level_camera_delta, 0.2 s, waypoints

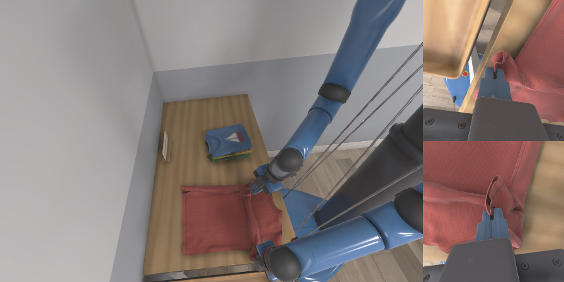R 122 718 354, -38 93 2, -41 -19 89, 4. L 122 780 137, -8 97 23, -32 -24 92, 3. Base. Camera 815, -5 76 65, 100 6 0

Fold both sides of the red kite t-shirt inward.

R502512484509492494498 L500500500500500500498 B500500500
